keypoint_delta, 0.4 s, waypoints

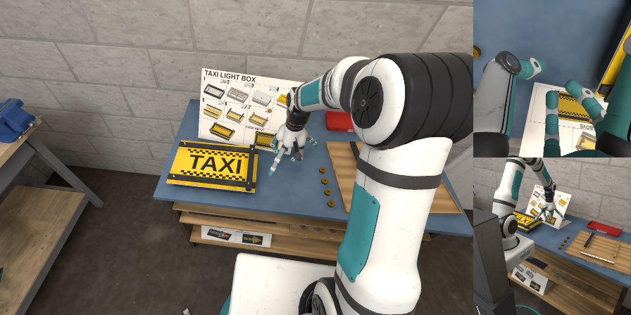R 186 675 520, 1 100 -1, -59 1 81, 36, tips 0 -26 147, 112 -36 130, 15 21 146, -16 21 146, -113 -37 129. Base. Head 8 53. Camera 796, 0 80 60, 100 0 0

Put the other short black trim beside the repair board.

R418499490519501521476500481i500500500m500500500r500500500l500500500 B500500500 E500500
